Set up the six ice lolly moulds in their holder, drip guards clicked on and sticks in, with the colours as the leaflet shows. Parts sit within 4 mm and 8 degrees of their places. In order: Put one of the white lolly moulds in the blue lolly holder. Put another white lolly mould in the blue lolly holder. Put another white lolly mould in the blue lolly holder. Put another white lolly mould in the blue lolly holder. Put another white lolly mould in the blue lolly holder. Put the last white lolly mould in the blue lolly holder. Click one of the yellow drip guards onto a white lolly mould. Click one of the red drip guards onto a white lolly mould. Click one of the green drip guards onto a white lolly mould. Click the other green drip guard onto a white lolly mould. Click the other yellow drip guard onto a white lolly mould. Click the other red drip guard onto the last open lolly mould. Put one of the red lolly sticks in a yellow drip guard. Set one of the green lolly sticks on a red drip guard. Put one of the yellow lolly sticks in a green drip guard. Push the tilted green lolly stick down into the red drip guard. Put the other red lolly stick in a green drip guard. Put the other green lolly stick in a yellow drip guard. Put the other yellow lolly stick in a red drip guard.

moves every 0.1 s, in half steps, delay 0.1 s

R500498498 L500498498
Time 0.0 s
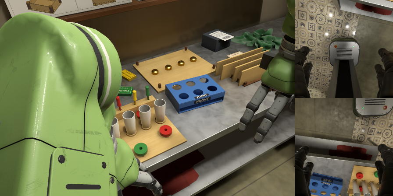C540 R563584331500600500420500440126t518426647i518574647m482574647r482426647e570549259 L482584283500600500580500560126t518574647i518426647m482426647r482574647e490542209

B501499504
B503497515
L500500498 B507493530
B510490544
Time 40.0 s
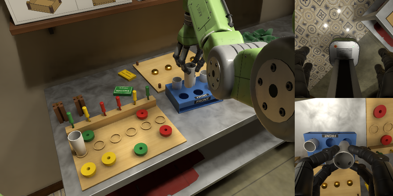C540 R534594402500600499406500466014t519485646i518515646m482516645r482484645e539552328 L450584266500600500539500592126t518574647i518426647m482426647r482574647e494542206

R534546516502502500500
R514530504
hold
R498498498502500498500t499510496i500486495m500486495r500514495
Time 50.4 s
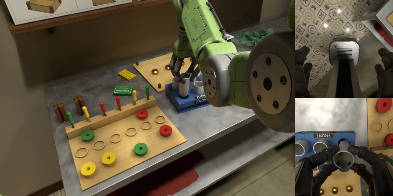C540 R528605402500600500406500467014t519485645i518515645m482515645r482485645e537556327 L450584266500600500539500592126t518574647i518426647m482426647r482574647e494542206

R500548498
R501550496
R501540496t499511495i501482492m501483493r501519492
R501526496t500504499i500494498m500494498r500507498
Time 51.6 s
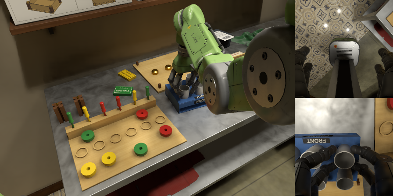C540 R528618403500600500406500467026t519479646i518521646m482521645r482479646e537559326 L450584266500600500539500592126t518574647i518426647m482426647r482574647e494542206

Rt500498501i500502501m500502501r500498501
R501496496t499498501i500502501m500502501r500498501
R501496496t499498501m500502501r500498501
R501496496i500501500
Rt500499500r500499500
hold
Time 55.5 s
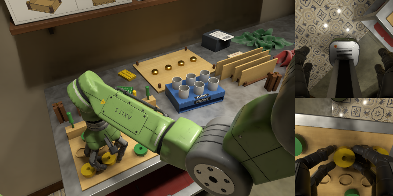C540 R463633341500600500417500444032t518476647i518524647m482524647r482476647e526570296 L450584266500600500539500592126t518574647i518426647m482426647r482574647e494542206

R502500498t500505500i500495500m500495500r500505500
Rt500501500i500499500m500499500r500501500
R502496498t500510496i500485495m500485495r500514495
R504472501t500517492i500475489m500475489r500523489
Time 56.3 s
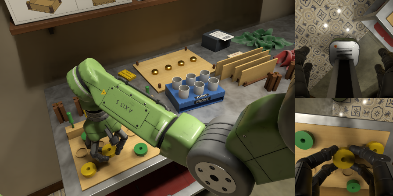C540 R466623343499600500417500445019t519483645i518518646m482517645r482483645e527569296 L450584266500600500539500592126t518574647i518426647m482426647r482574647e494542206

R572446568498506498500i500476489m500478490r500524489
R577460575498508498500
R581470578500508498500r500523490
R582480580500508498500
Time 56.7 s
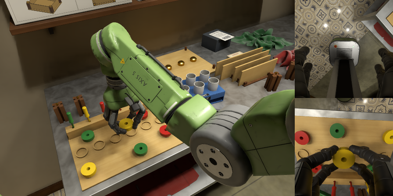C540 R480611357500600500414500449018t519483645i518517646m482517645r482483645e529566300 L450584266500600500539500592126t518574647i518426647m482426647r482574647e494542206

R582484580500508498500i500477490m500479491
R582488580502506498500
R585492578502506500500
R585494578502508500500
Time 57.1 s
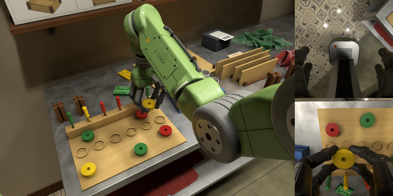C540 R497608374500600500412500453018t519483645i518517646m482517645r482483645e531564307 L450584266500600500539500592126t518574647i518426647m482426647r482574647e494542206

R584496580502508498500
R582496580500506498500
R583496578500508498500
R583498578502508498500
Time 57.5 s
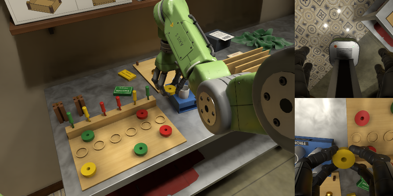C540 R515607391499600499409499458018t519483645i518517646m482517645r482483645e534560319 L450584266500600500539500592126t518574647i518426647m482426647r482574647e494542206

R585498578502508498500
R585498578502506498500
R583500578502506498500
R583502578504508501500
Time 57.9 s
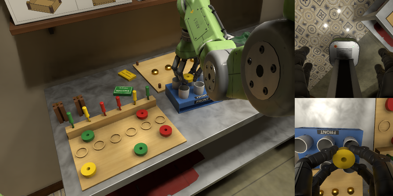C540 R533608408500600499407500463018t519483645i518517646m482517645r482483645e539555333 L450584266500600500539500592126t518574647i518426647m482426647r482574647e494542206

R579504576504508501500
R563510561
R544514542
R523510520
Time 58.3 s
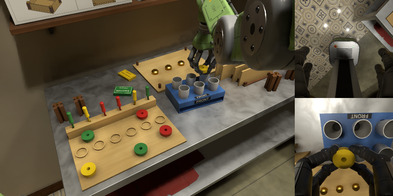C540 R549609424500600499406499467018t519483645i518517646m482517645r482483645e545544347 L450584266500600500539500592126t518574647i518426647m482426647r482574647e494542206

R507500505
Rt499511496i501481492m501484494r501518493
Rt499509497i501485494m501487496r501515495
R500500498i501485494
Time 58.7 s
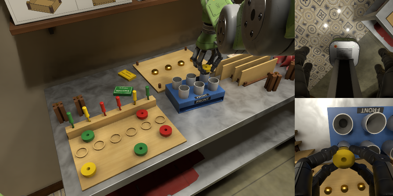C540 R552611427500600500406500467018t519483645i518517646m482517645r482483645e547542350 L450584266500600500539500592126t518574647i518426647m482426647r482574647e494542206

R500506498i501485494m501487495r501515494
R501510496t500512495i501482492m501484493r501518492
R501512496t500515494i501478490m501480491r501523490
R501516496t499515493i501477489m501479490r501523489
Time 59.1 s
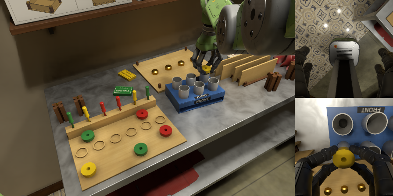C540 R552612427500600500406500467019t519482646i518518646m482517645r482483646e547542350 L450584266500600500539500592126t518574647i518426647m482426647r482574647e494542206

R500520498t499515493i501476489m501479491r501524489
R501524496i501476489m501479491r501524489
R501530494t499517492i501473486m501475488r501527487
R501536494t499520491i501469484m501472486r501530485
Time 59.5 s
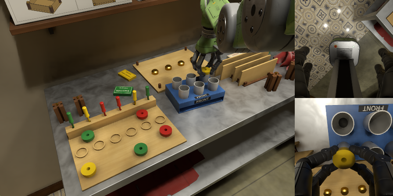C540 R552615427500600501406500467018t519484645i518517645m482517645r482483645e547541351 L450584266500600500539500592126t518574647i518426647m482426647r482574647e494542206

R501536496t499522489i500467482m500468482r500533482
R501532496t500517493i500474489m500475489r500526488
R501518494t500506498i500491497m500491497r500509497
R501504494t500499500i500500501m500501500r500500501
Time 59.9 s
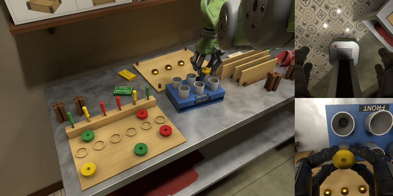C540 R552615427500600502406501467017t519484644i518517644m482516644r482484645e547541352 L450584265500600500539500592126t518574647i518426647m482426647r482574647e494542206

R501500496t499498500i500501500m500501500r500499500
R501498494t499498500i500501500m500501500r500499500
R501496494t499498500i500502500m500502500r500498500
Rt500494500i500505500m500506500r500494500
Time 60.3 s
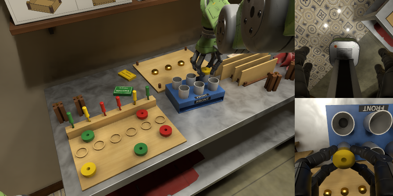C540 R552615427500600500406500467022t519481645i518519645m482518645r482481645e547542350 L450584267500600500539500592126t518574647i518426647m482426647r482574647e494542207

Rt500492501i500508501m500509501r500491501
Rt500492501
R501494496t500496501i500504501m500504501r500496501
R501470496
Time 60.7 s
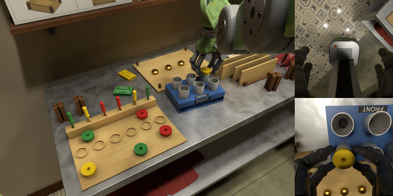C540 R552615427500600500406500467036t519473645i518526646m482526646r482474646e547542350 L450584266500600500539500592126t518574647i518426647m482426647r482574647e494542206

R497448491
R479444466m500500501
R458454436t499501501i500499501m500499501r500501501
R444470418t499502500i500497499m500497499r500504499
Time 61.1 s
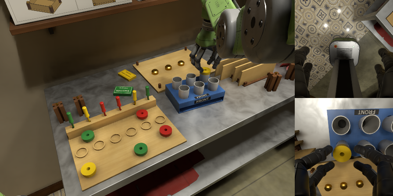C540 R550606425500600501406500467039t519472646i518527646m482528646r482472646e546545347 L450584266500600500539500592126t518574647i518426647m482426647r482574647e494542206

R437484411t500507498i500489497m500489497r500512497
R436494409t500501500i500500501m500500501r500501500
R436498409i500503501m500503501r500497501
R436502409
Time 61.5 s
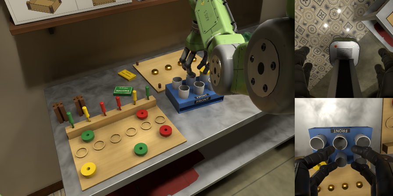C540 R537602407500600502406501467029t518476645i518521645m482521645r482479645e540555330 L450584266500600500539500592126t518574647i518426647m482426647r482574647e494542206

R436504409
R438508409
R438514409
R439528411
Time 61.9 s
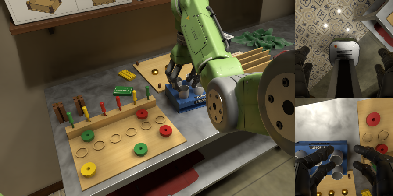C540 R524603388500600501406501467036t518474646i518526646m482527646r482474647e537561314 L450584266500600500539500592126t518574647i518426647m482426647r482574647e494542206

R443542416
R451562427
R461574443
R477572464
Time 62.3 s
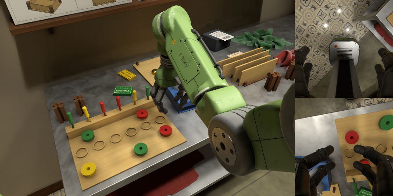C540 R511612371501600501406501467036t518474646i518527646m482527646r482474647e536567300 L450584266500600500539500592126t518574647i518426647m482426647r482574647e494542206

R491560482
R499534494
R500510498
hold
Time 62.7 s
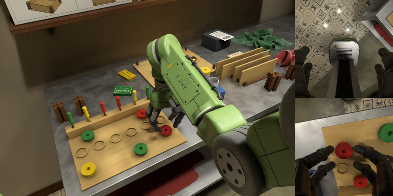C540 R508624366500600500406500467036t518474646i518527646m482527646r482474647e537570296 L450584266500600500539500592126t518574647i518426647m482426647r482574647e494542206

hold
R502516498
R502534498
R503536496
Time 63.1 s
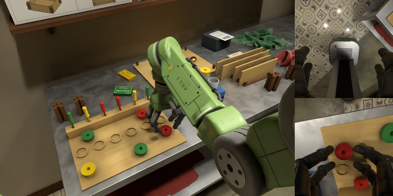C540 R508627366500600500406500467036t518474646i518527646m482527646r482474647e537570296 L450584266500600500539500592126t518574647i518426647m482426647r482574647e494542206

R500528498t500502500i500498500m500498500r500503500
R500518498t500504500i500492500m500495500r500505500
R502506498t500504500i500491500
R503500496t500504500i500496500m500495500r500505500
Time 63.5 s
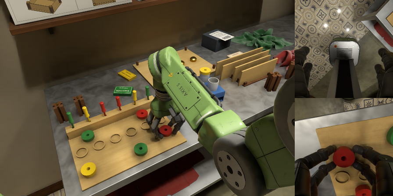C540 R508633366500600500406500467029t518477646i518523646m482524646r482477647e537571295 L450584266500600500539500592126t518574647i518426647m482426647r482574647e494542206

Rt500504500i500501500m500495500r500501500
R500500498t500499500m500495500
R500496498t500505498i500490497m500493497r500509497
R502474500t500515494i500474490m500479491r500524490
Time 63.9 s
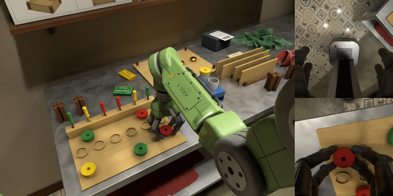C540 R508633366500600500406500467027t518478647i518522647m482520647r482478647e538571295 L450584266500600500539500592126t518574647i518426647m482426647r482574647e494542206

R504448503t500523490i500467484m500469484r500534483
R510426514t500519492i500473488m500475489r500527488
R518414529t499519492i500474488m500474488r500526488
R526420551t499521491i500473487m500473487r500527487
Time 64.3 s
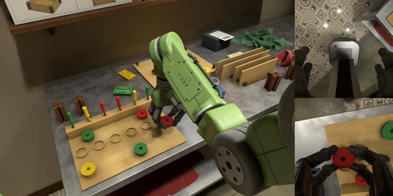C540 R509621369500600501406500467017t520482645i518516645m482516645r482484645e537570296 L450584266500600500539500592126t518574647i518426647m482426647r482574647e494542206

R536434569t499521490i500472486m500472486r500528486
R542454580t498519491i500472486m500474487r500527487
R547470587t498518492i500473487m500475488r500526488
R550482591i500474488m500476489r500525489
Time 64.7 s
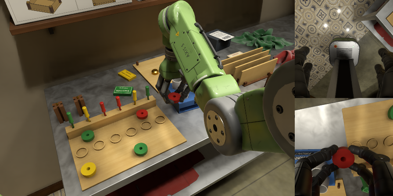C540 R517609384500600500406500467017t520483645i518516645m482516645r482484645e535565309 L450584266500600500539500592126t518574647i518426647m482426647r482574647e494542206

R550490591t498517492i500475488m500477489
R550494589t498517493m501477490r501524489
R548498589t498516493i501476489m501478490r501524489
R548502589
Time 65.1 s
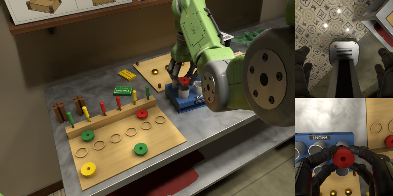C540 R528607404500600499406499467018t519482645i518516645m482516645r482484645e536558327 L450584266500600500539500592126t518574647i518426647m482426647r482574647e494542206

R547506585i501476489m501478490r501523490
R536512567
R523516544
R511512518i501477489m501479490r501523490
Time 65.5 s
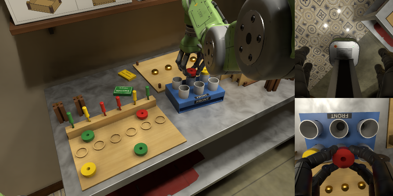C540 R536610420500600499406499467018t519482645i518516645m482516645r482483645e539549343 L450584266500600500539500592126t518574647i518426647m482426647r482574647e494542206

R504504503i501477489m501479490r501522490
Ri501477489m501479490r501522490
Ri501477489m501479490r501522490
hold
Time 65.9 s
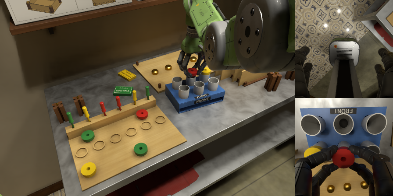C540 R537611422500600500406500467018t519482645i518517645m482516645r482483645e540548345 L450584266500600500539500592126t518574647i518426647m482426647r482574647e494542206

R500498498i501476489m501479490r501523490
Ri501476489m501479490r501523490
R500500498i501476489m501479490r501523490
Ri501476489m501479490r501522490
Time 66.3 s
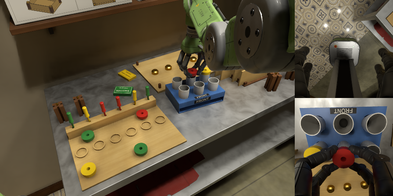C540 R537611422500600500406500467018t519482645i518517645m482516645r482484645e540548345 L450584266500600500539500592126t518574647i518426647m482426647r482574647e494542206

R500498498i501476489m501479490r501522490
Ri501476489m501479490r501522490
Ri502476489m502479490r502522490
R501500496i502476489m502479490r502522490
R499504496i502476489m502479490r502522490
R499508496t498522489i502469483m502471485r502530485
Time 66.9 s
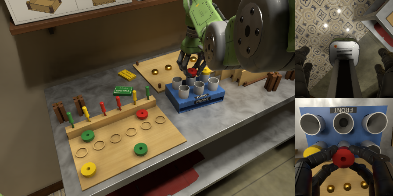C540 R537612422500600500406500467018t519482645i518517645m482516645r482483645e540548345 L450584266500600500539500592126t518574647i518426647m482426647r482574647e494542206

R498512498t498523488i502467482m502470484r502532483
R500516498i502467481m502469483r502532483
R502522498i502467481m502469483r502532483
R503528496i502467482m502469484r502531484
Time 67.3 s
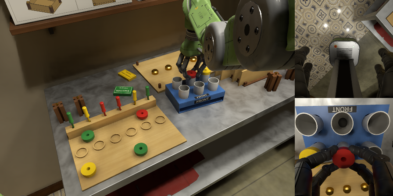C540 R537614422500600500406500467017t519483645i518516645m482516645r482484645e540548345 L450584266500600500539500592126t518574647i518426647m482426647r482574647e494542206

R501534494t499522490m500468483r500532483
R501536496
hold
R501528496t499511496i500482493m500483493r500517493
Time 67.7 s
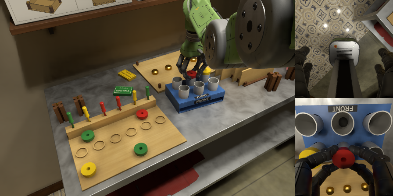C540 R537615422500600502406501467017t520483644i518516644m482515644r482484645e540547346 L450584265500600500539500592126t518574647i518426647m482426647r482574647e494542206

R501512496t499500500i500499500m500500501r500500501
R501504496t500499500i500500501m500501500r500499500
R501500496t499499500i500501500m500501500r500499500
R501498496t500498500i500501500m500502500r500499500
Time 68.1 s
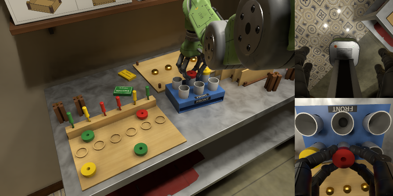C540 R537614422500600500406500467020t520482645i518518645m482517645r482482645e540548345 L450584266500600500539500592126t518574647i518426647m482426647r482574647e494543207

Rt499498500i500502500m500502500r500498500
Rt499493501i500507501m500508501r500492501
Rt499491501i500509501m500510501r500491501
Rt499493501i500508501m500508501r500492501
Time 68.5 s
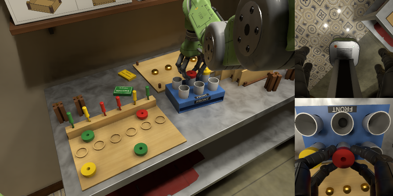C540 R537614422500600500406500467027t519478645i518521645m482520645r482479645e540548345 L450584266500600500539500592126t518574647i518426647m482426647r482574647e494542206

R503484496t499498501i500504501m500504501r500497501
R503458496
R491444482
R469448451i500499500
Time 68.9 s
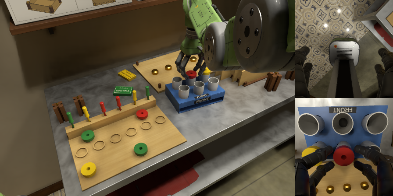C540 R537611422500600500406500467040t518472646i518528647m482528647r482472647e540548344 L450584266500600500539500592126t518574647i518426647m482426647r482574647e494542206

R452462423t500501500i500498500m500497500r500502500
R444478410t500505499i500492498m500492498r500508498
R440490405t500501500i500499500m500499500r500501500
R438496405
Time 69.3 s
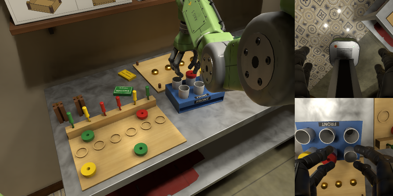C540 R528602409500600501406501467036t518474646i518526646m482525646r482475646e537554333 L450584266500600500539500592126t518574647i518426647m482426647r482574647e494542206

R438498405
R438500405
R438500405
R438502405
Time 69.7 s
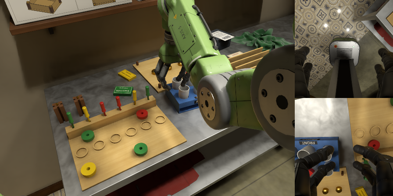C540 R515602389500600501406501467036t518474647i518526647m482526647r482474647e533561317 L450584266500600500539500592126t518574647i518426647m482426647r482574647e494542206

R438508405
R438514405e501512441
R440522407e505512444
R444534410
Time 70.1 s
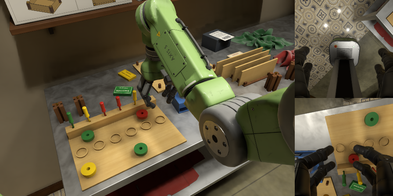C540 R501603370500600501406501467036t518474647i518526647m482526647r482474647e533564303 L450584266500600500539500592126t518574647i518426647m482426647r482574647e494542206

R449550417
R455566428
R466574446
R481568469
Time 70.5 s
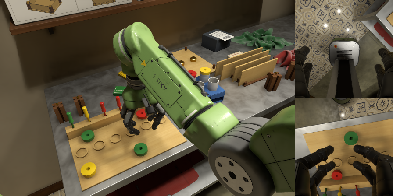C540 R490614352501600501406501467036t518474647i518526647m482526647r482474647e535569293 L450584266500600500539500592126t518574647i518426647m482426647r482574647e494542206

R494550487500502502500
R501526496
hold
hold
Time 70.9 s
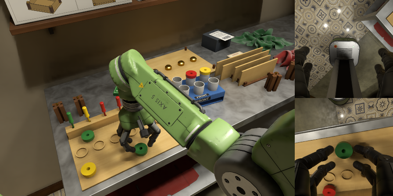C540 R487625348501600500405501468036t518474647i518526647m482526647r482474647e537571290 L450584266500600500539500592126t518574647i518426647m482426647r482574647e494542206

hold
R502516498
R502532498
R502534498
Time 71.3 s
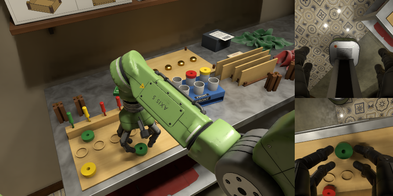C540 R487626348500600500405500468036t518474647i518526647m482526647r482474647e537571290 L450584266500600500539500592126t518574647i518426647m482426647r482574647e494542206

R500528498t500503500i500497500m500497500r500503500
R502518498500500500500t500505500i500495500m500495500r500505500
R500508498i500495500m500495500r500505500
Rt500505500i500495500m500495500r500505500
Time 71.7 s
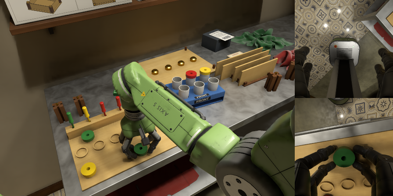C540 R487632348500600500405500468031t518477647i518524647m482524647r482476647e537572290 L450584266500600500539500592126t518574647i518426647m482426647r482574647e494542206

Rt500505500i500495500m500495500r500505500
Rt500504499i500494498m500494498r500506498
R502496498t500513495i500480492m500480492r500520492
R502474498t500520490i500469485m500469485r500530485
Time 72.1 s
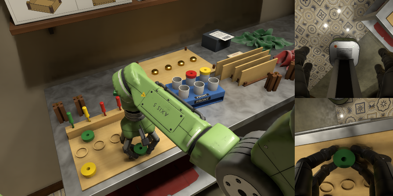C540 R487633348500600500405500468023t518481647i518520647m482520647r482480647e537572290 L450584266500600500539500592126t518574647i518426647m482426647r482574647e494542206

R504446503t500518491i500474488m500473487r500526488
R511424518t500516493i500480491m500477489r500521490
R521416536t499514494i500487494m500479490r500514494
R529422557t499513494i500488495m500480491r500512495
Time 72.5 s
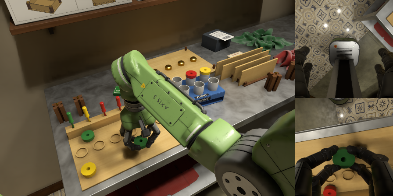C540 R488623350500600500405500468012t519483645i518512644m482516645r482489643e537571291 L450584266500600500539500592126t518574647i518426647m482426647r482574647e494542206

R539438575t499513495i500489496m500481492r500511496
R545456586t499512495m500482492r500511496
R548470591i500489496
R550480593i500490496m500483493r500510496
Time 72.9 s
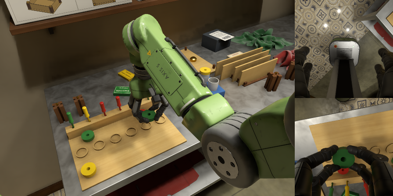C540 R496610365500600500405500468013t520483645i518512644m482516645r482488644e533567300 L450584266500600500539500592126t518574647i518426647m482426647r482574647e494542206

R550488593
R550494593t499511495i501491496m501484493r501509496
R550498591i501491496r501509496
R550500591
